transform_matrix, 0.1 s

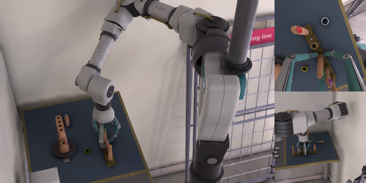R 394 -185 15, 1 1 -100, -81 59 0, 23, tips 0 -16 197, 15 9 199, -15 13 197. Base. Camera 184 956 1357, 5 -73 -68, -100 -7 0
matrix: -0.586 -0.810 0.013 0.394 -0.810 0.586 0.010 -0.185 -0.016 -0.005 -1.000 0.015; gripper: 0.023; thumb: 0.000 -0.016 0.197; index: 0.015 0.009 0.199; middle: -0.015 0.013 0.197
base: 0.000 0.000 0.000

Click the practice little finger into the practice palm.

matrix: -0.583 -0.812 0.019 0.394 -0.813 0.583 0.005 -0.185 -0.015 -0.013 -1.000 0.016; gripper: 0.008; thumb: 0.000 -0.012 0.196; index: 0.004 0.002 0.195; middle: -0.007 0.004 0.195
